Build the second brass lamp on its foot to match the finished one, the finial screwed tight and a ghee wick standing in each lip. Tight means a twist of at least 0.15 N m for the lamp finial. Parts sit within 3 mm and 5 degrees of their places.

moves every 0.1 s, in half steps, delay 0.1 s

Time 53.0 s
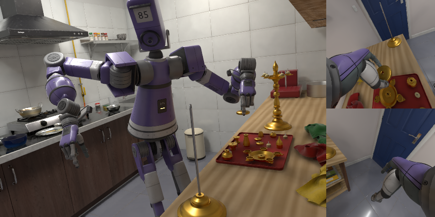C511 R411584475526597498491500400052t515501624i515593625m507543575r490540566e372492552 L580567522490599502522500598033t517486625i518422625m507455563r490457555e592561604

L447456400498498502500
L445456404498494500500
L441456404498494500500
L439456406498496500500
L439456410498496500500
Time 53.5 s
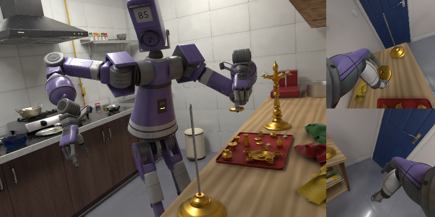C511 R411584475526597498491500400052t515501624i515593625m507543575r490540566e372492552 L564555494490599502521501598033t517486625i518422625m507455563r490457555e591556566

L439456412498494500500
L439456410
L439456408498496500500
L441458410498494500500t505462489
L439456410e454446423
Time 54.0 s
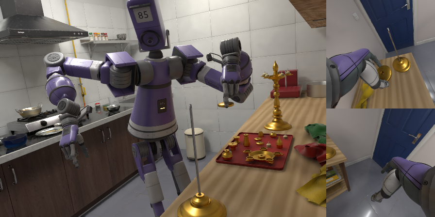C511 R411584475526597498491500400052t515501624i515593625m507543575r490540566e372492552 L548544470490599501517500599033t517486625i518422625m507455563r490457555e581545541

L437456410498496500500e464426433
L439458412498496500500e474410445
L439454408496494502500e462408447
L443458412496494502500e442424448
L446462420498496500500e431436454
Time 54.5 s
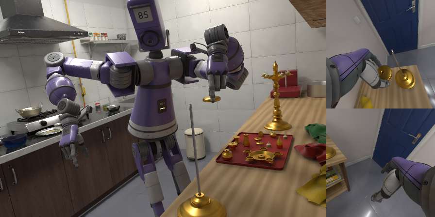C511 R411584475526597498491500400052t515501624i515593625m507543575r490540566e372492552 L532533447490599501512501599033t520486625i518422625m507455563r490457555e569523525

L458470439498498500500e445446466
L473480461498498500500e469458483
L487488480e488472494
L494492490t501462489e498482500
L498498496498500502500e502494502
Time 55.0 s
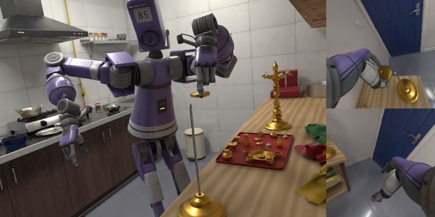C511 R411584475526597498491500400052t515501624i515593625m507543575r490540566e372492552 L524527435490600500510501599033t520486625i518422625m507455563r490457555e561513520

hold
hold
hold
hold
L486502504496500498500e506498502
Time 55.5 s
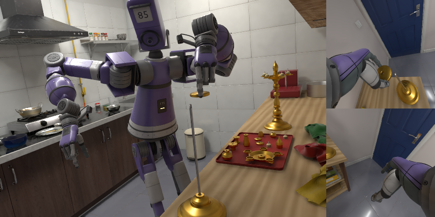C511 R411584475526597498491500400052t515501624i515593625m507543575r490540566e372492552 L524527435490599499510502599033t518486625i518422625m507455563r490457555e561513520

L470506507494500498500e508496502
L462510509492500498500e506502502
L464512507492500498500
L476518503
L490522502
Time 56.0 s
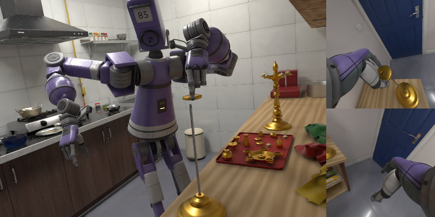C511 R411584475526597498491500400052t515501624i515593625m507543575r490540566e372492552 L516530436492599494510507599033t518486625i518422625m507455563r490457555e562514520

L500520502
L502516502
L500508500
hold
hold
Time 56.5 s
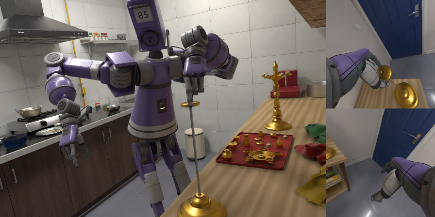C511 R411584475526597498491500400052t515501624i515593625m507543575r490540566e372492552 L516534436492599494510507599033t518486625i518422625m507455563r490457555e562517521

hold
L500516500
L500538500
L504568500502500510500
L506584500501502522500
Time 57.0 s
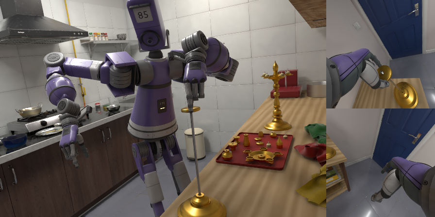C511 R411584475526597498491500400052t515501624i515593625m507543575r490540566e372492552 L516542436489599494510507599033t518486625i518422625m507455563r490457555e564522522

L506602500501502524500
L504606500501500518500
L500612502502500510500e505562520
L500614500e499556520
L500616500e493554518
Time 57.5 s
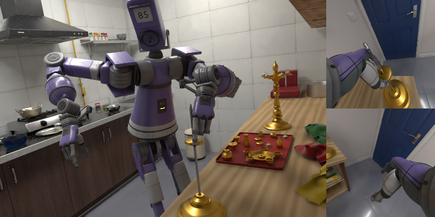C511 R411584475526597498491500400052t515501624i515593625m507543575r490540566e372492552 L516570436476597496510507599033t518486624i518422625m507455563r490457555e566540527

L500614502e485552518
L500612502e481548517
L500608500e478544513
L500594500e480538509
L500572502e482528507
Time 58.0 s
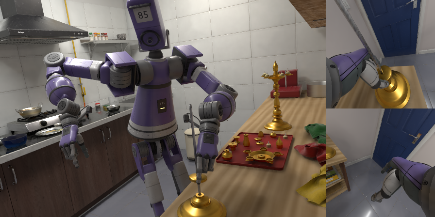C511 R411584475526597498491500400052t515501624i515593625m507543575r490540566e372492552 L516597436476597496510507599032t518486624i518422625m507455563r490457555e562551531

L500552502e484518506
L500534500t502471493i501529493e490510502
L500518500t501490499i500510499e496506500
Lt500501500i501500500e498502500
Lt500501500i501499500
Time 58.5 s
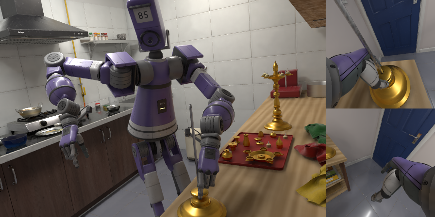C511 R411584475526597498491500400052t515501624i515593625m507543575r490540566e372492552 L516607436476597495510507599034t518487625i517420626m507455563r490457555e558555532

Lt500502500i501499500
Lt500502500i500498500
Lt500506500i500495500m500500502r500501502
Lt498509500i498489500m500501506r500501505
L500500500t498506500i498492500r500502508
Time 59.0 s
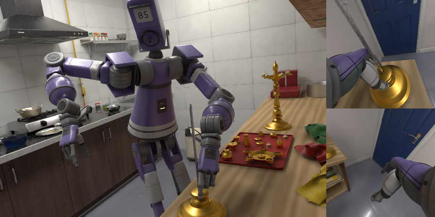C511 R411584475526597498491500400052t515501624i515593625m507543575r490540566e372492552 L516607436476597496510507599041t518492625i518416626m507455564r490458556e558555532

Lt498502500i498498500m500500506r500502507
Lm500500506r500501505
Lt499499500r500500503
Lr500500502
Lm500500501
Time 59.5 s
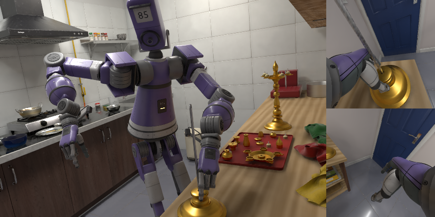C511 R411584475526597498491500400052t515501624i515593625m507543575r490540566e372492552 L516607436476597495510507599046t515495625i515411626m507456574r490460566e558555532

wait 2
Le490512504
Le480526509
L498500500e472530511
Lm500500501e470530511
Le468526509
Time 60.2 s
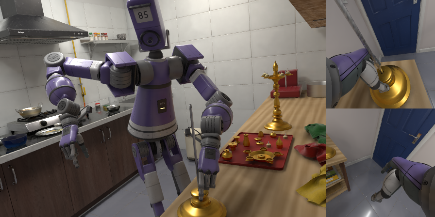C511 R411584475526597498491500400052t515501624i515593625m507543575r490540566e372492552 L516607436476597496510507599046t515495625i515411626m507456574r490460566e555559533

Le470522507
hold
hold
hold
L516494498
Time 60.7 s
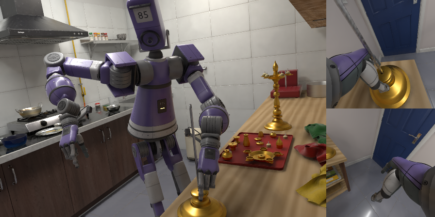C511 R411584475526597498491500400052t515501624i515593625m507543575r490540566e372492552 L516607436476597496510507599046t515495625i515411626m507456575r490460566e549563535

L536486497e532486499
L562472500e548480501
L578458506500498500500t500499500e554482510
L577438524500480502500t500496500i500503500m500500499
L571422542500462504500t500499500i499500500m499500500
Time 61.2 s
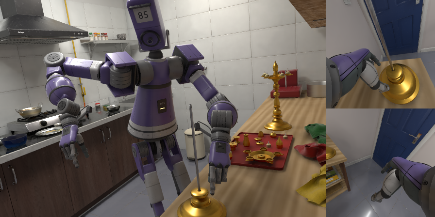C511 R411584475526597498491500400052t515501624i515593625m507543575r490540566e372492552 L530600437476597495508507599046t515495625i515412626m507456575r490460566e561561537

L562412558500454506500t500496500i500503500m500500499
L560404564502454506500t500493500i500506500m500500497r500500497
L560402572502454506500t500499500i500500499m501500500r500500501
L554402576502460506500t500503500i500498500m500500501r500500501
L548406581502480506500
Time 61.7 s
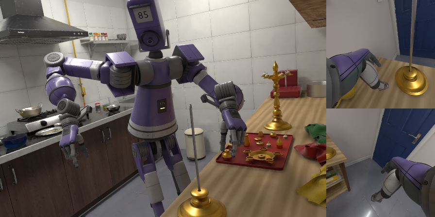C511 R411584475526597498491500400052t515501624i515593625m507543575r490540566e372492552 L546576453475596484468507594039t515489625i515416625m507456573r490460565e574563549

L543408585502502508500t500503500i500499500
L539410589502514510500
L533412593500518510500
L531410595500518510500
L531414597502520510500t500501500i500501500
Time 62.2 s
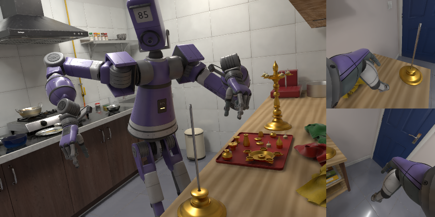C511 R411584475526597498491500400052t515501624i515593625m507543575r490540566e372492552 L556554473469594484469506595044t515493625i515413625m506456574r490460566e584559558

L535422603502522512500t500499500i500501500
L535438609500522512500i499500500e552468576
L532472619500520512500t500499500i500499500e549480612
L528510619500516510500
L521556607502508506500
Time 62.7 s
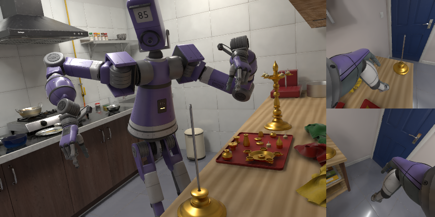C511 R411584475526597498491500400052t515501624i515593625m507543575r490540566e372492552 L565538504458590490487505599043t515493625i515413625m506456574r490460566e597553583

L511588584504500502500e466552629
L504612564504496500500e442562616
L500622552502496500500e427562606
L499628546502496500500e417558598
L499626544502494498500e411546587
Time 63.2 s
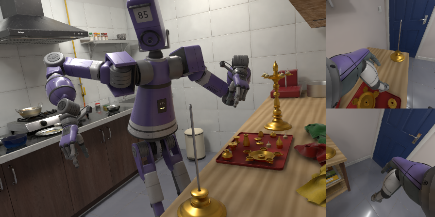C511 R411584475526597498491500400052t515501624i515593625m507543575r490540566e372492552 L567560522457590491486504599043t515493625i515413625m506456574r490460566e587566608

L499626542504494498500e410534579
L499626540504496498500e412524571
L499614538502496498500
L497598534502496498500
L497574524
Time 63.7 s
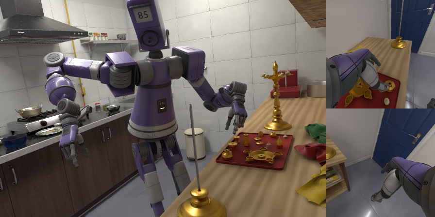C511 R411584475526597498491500400052t515501624i515593625m507543575r490540566e372492552 L567595534458590490481502598043t515493625i515413625m506456574r490460566e561574631

L500546514500498498500
L500524508
L500510504
hold
hold
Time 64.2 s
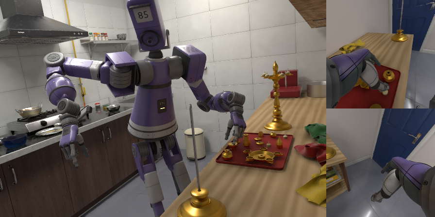C511 R411584475526597498491500400052t515501624i515593625m507543575r490540566e372492552 L567604537459591490480502598043t515493625i515413625m506456574r490460566e557575634

hold
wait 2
L490508490
L481518479
L473530473
L473540473
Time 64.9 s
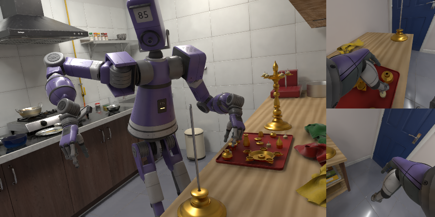C511 R411584475526597498491500400052t515501624i515593625m507543575r490540566e372492552 L564608533459591490480502598043t515493625i515413625m506456574r490460566e555577631

L481550481
L492552494t500499500i500503500
L498548500t500497500i500505500e482510495
L500538500i500505500e484508496
L500522500t500497500i500505500
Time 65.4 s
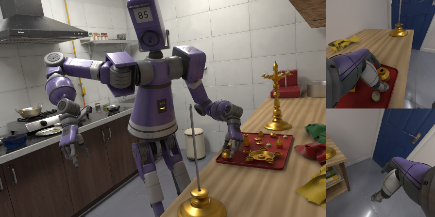C511 R411584475526597498491500400052t515501624i515593625m507543575r490540566e372492552 L561620531459591490480502598039t515491625i515417625m506456574r490460566e551580629

Lt500497500i500505500
Lt500497500i500505500
Lt500497500i500505500
Lt500497500i500505500
Lt500496500i499500500
Lt500496500i500499500
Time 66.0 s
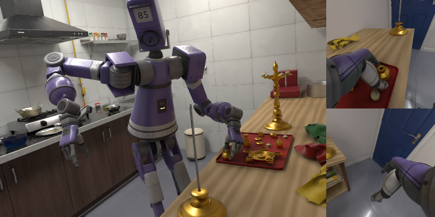C511 R411584475526597498491500400052t515501624i515593625m507543575r490540566e372492552 L561621531459591490480502598031t515486625i515423626m506456574r490460566e551580629

Lt500495500
Lt501494499i501508499r500500499
Lt501480496i502522495m500500497r500500497
Lt503467491i504534490
Lt503464489i505536488m500500497r500500497
Lt504463488i506536487m500500497r500500497
Lm500500497
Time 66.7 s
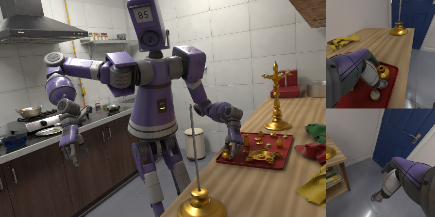C511 R411584475526597498491500400052t515501624i515593625m507543575r490540566e372492552 L561621531459591490480502598026t515482624i516426625m506456571r490460563e550580629

Lt505463488m500500497r500500497
Lm500500497r500500497
hold
Lm500500497r500499497
L500496500
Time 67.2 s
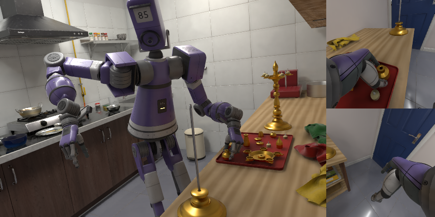C511 R411584475526597498491500400052t515501624i515593625m507543575r490540566e372492552 L561621531459591490480502598026t515482624i514426625m506456567r490460559e550580629

L502494500t503463488m500500497
Lm500499498r500499499
hold
hold
L500484500
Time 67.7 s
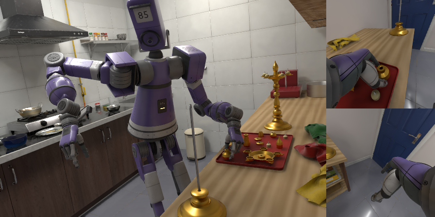C511 R411584475526597498491500400052t515501624i515593625m507543575r490540566e372492552 L561621531459591490480502598026t515482624i514426625m506455563r490458556e551580629

L500464500
L498438498
L496416490
L491406470500506500500
L486406448500514500500e558510432
